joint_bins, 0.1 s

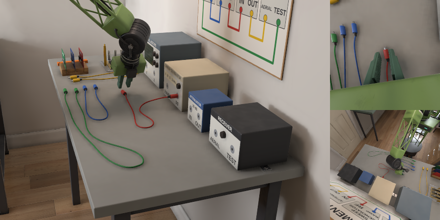R joints -12 56 78 34 59 -125, 951 303 831, -21 44 -87, 90 43 0, 22. Torso joints 594. Base. Camera 1085 -1071 1344, 1 92 -40, 100 -1 2

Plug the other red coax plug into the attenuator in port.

128 130 128 130 128 126 53 128 128 128 128
